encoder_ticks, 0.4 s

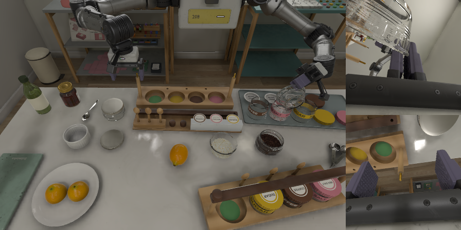R joints 87 59 -79 102 90 -98 43, 518 -344 193, 0 0 -100, 0 -100 0, 94. L joints 26 61 -31 107 136 -25 46, 550 277 178, 59 -80 -3, 37 24 90, 6. Torso joints 383. Base. Camera 1134 -168 646, -68 -1 -74, -1 100 -1
3036,2717,1149,3204,3072,928,2533,94,2347,2738,1701,3266,3593,1762,2573,6,383,0,0,2048

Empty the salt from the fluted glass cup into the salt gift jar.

3036,2717,1149,3204,3072,928,2533,94,2654,2754,1421,3156,3469,1660,2999,0,383,0,0,2048
